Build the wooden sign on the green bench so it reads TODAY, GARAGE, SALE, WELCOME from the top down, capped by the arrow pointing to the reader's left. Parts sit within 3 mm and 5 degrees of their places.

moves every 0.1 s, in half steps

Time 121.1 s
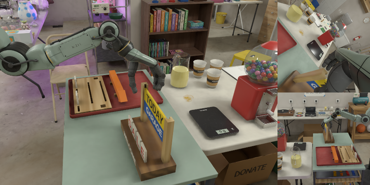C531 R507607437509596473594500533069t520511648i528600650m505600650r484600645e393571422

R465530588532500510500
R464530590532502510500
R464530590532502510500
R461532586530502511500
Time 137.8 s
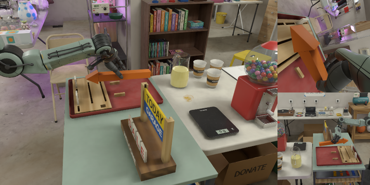C531 R476620495550585518466500594030t521530649i528579650m505579650r484573646e382576427

R535438435499536496500
R535438435501536496500t500526493
R535442435501536496500
R535444435501536496500
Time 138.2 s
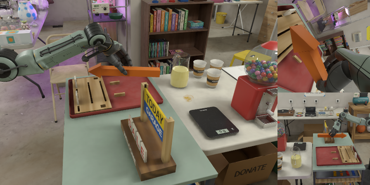C531 R483608481554584506490500599030t521530649i528579650m505579650r484573645e380578423

R533448437501538496500
R533454437501536496500
R531458437499536496500
R531462437499536496500
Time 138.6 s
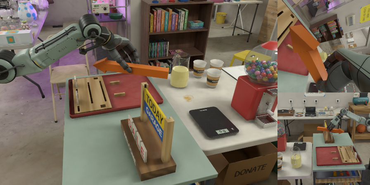C531 R492596464556582489521498598030t521529649i528579650m505579650r484573645e380578421

R530468440501536496500
R530474440501536496500
R530478440499536496500
R528482442499536496500t499526492
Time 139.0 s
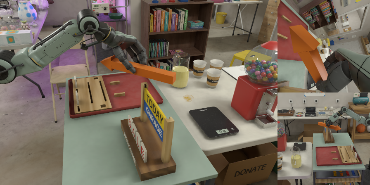C531 R498590450552581475548496588030t521529649i528579650m505579650r484573645e381578420

R526486444501536496500
R526492444501536496500
R524496445499536496500
R524500445499536496500
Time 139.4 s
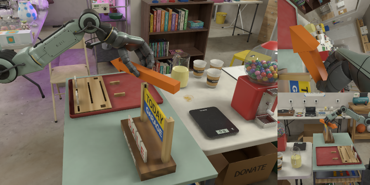C531 R504588436545581462570494571030t520529649i528578650m505579650r483573645e383577419

R524500445499536496500
R524500445501536496500
R527500446501536496500
R527502446499534496500
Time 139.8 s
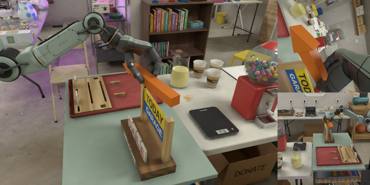C531 R509589423535580452587491549030t520529649i528578650m505579650r483573645e386575419

R523504449499532496500
R516518463500522498500
R509530480500512498500
R503524493
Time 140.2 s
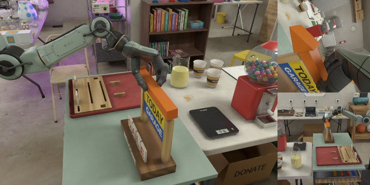C531 R513592415528580447594489533030t520529649i528578650m505579650r483573645e389574419

hold
R498500502498500500500
hold
hold
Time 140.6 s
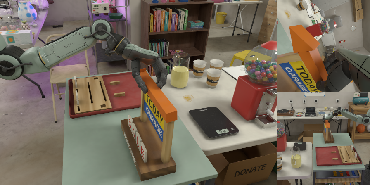C531 R513594415527579446594490532030t520529649i528578650m505579650r483573645e389574419

hold
R500502500500500502500
R500506500501500504500
R500506500
R500506500
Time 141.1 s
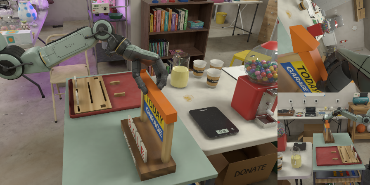C531 R513595415526580446594491532030t520529649i528578650m505579650r483573645e390573419

R502504502t498526492i499484495r501495498
R505504503
R507502503499500504500
R504504501498500511500
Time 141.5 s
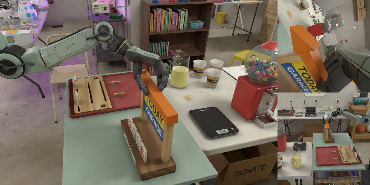C531 R514596415525580446594492532030t520529649i527578650m505579650r484573645e391573420

R502504502496500513500
R502506502496498513500
R500506502
R498508500498500502500
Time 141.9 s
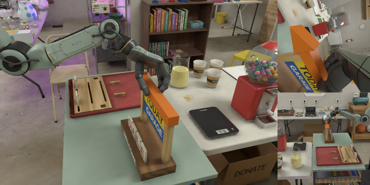C531 R515598415519581444594501533030t520529649i527578650m505579650r484573645e395570420

R498508500
R500504500
R500502500
hold
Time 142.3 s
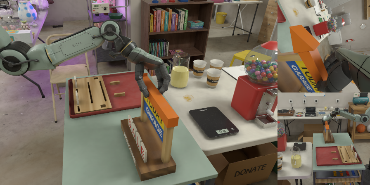C531 R515599415518580443594502533030t520529649i527578650m505579650r484573645e395570420

hold
Rt499513497i500492498m500497499r500497499
Rt501500500i500499500m500499500r500499500
Rt500499500i500501500m500501500r500501500
hold
R500498500t499500500i500501500m500502500r500503500
Ri500501500
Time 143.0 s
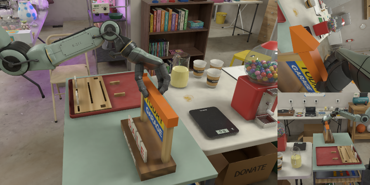C531 R515599415518580443594502533034t520527649i527580650m505580650r484574645e395570420

Rt500496500i500505500m500505500r500506500
R500496500t500493500i500510500m500508500r500511500
R500490500t500491500i500511500m500511500r500515500
R500484500t500491500i500511500m500511500r500516500
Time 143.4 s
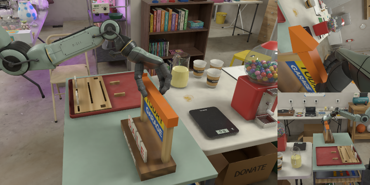C531 R515598415518580443594502533049t520521649i527590651m505589650r484586645e395570420

R500470500t500491500i500510500m500511500r500514500
R498454498t500490500i500510500m500511500r500513500
R489436496t500489500i500511500m500511500r500512500
R474430493t500491500i500509500m500509500r500509500
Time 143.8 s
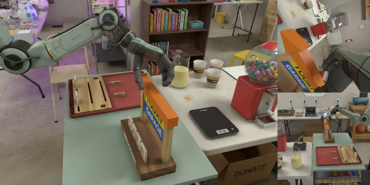C531 R514590415518580443594502533071t519510649i527601651m505601650r484601646e396569421

R448448483t500495500
R424474475
R413492471r500501500
R409500472
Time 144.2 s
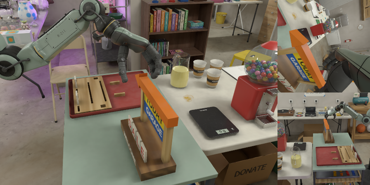C531 R502581411519580444594501533085t519504649i527608651m505608650r484608646e388575418

R411502471500502502500
R418502472
R437502479
R457502486
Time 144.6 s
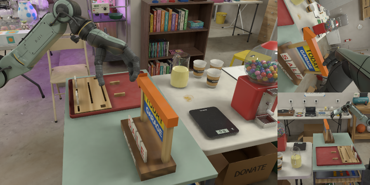C531 R482581404519581444594500533085t519503649i527608651m505608650r484609646e374581415

R476502492
hold
R500502500
hold
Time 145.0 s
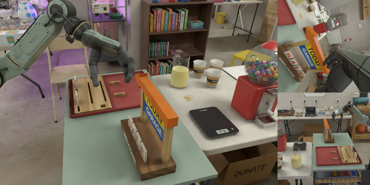C531 R479581403518581444595501533085t519503649i527608651m505608650r484609646e372582415

hold
hold
hold
hold
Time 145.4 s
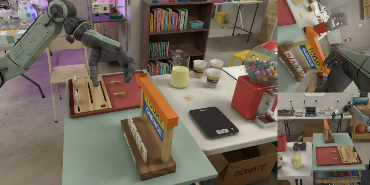C531 R479581403518581444595502533085t519503649i527608651m505608650r484609646e372582415

hold
hold
hold
hold
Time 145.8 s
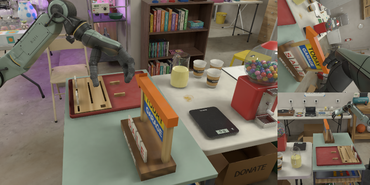C531 R479581403518581444595502533085t519503649i527608651m505608650r484609646e372582415

done
